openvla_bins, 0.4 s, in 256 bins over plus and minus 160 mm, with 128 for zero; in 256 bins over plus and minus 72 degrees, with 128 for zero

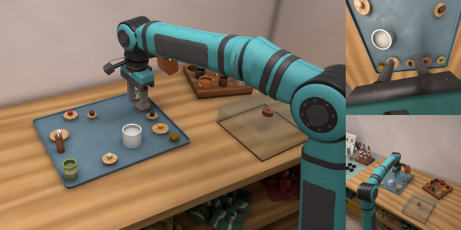R -109 -42 1136, -4 80 59, -62 -48 61, 53. Base. Camera 748, 4 -81 -59

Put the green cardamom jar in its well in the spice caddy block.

84 163 76 128 125 127 122 128 128 128
